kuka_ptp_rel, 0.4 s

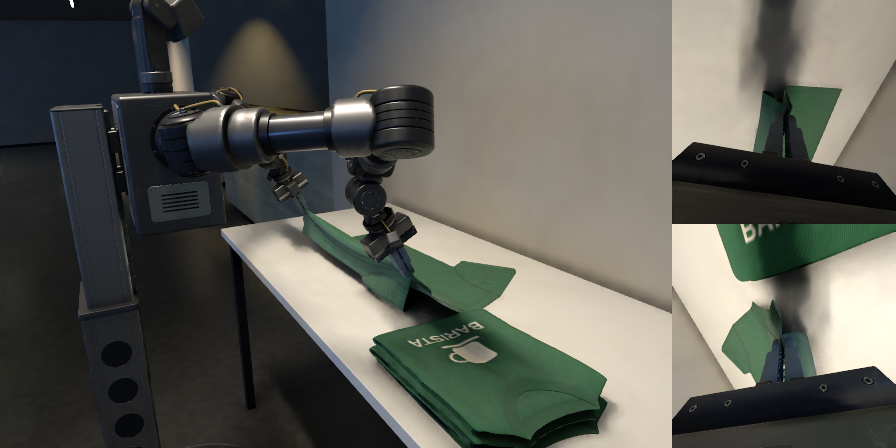R joints 99 46 -118 129 -64 -36 78, 496 -296 135, 47 0 -88, -88 1 -47, 4. L joints 101 53 -120 128 -59 -34 68, 495 330 136, 47 0 -88, 88 0 47, 5. Torso joints 765. Base. Camera -78 -1207 555, 39 88 -28, 91 -42 -4

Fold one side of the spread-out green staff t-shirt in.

R: PTP_REL {A1 -0.54, A2 0.46, A3 -0.07, A4 0.48, A5 0.34, A6 -0.83, A7 -0.19}
R: GRIP(3.4)
L: PTP_REL {A1 -0.53, A2 -0.06, A3 -0.10, A4 0.22, A5 0.18, A6 -0.67, A7 0.12}
L: GRIP(3.1)
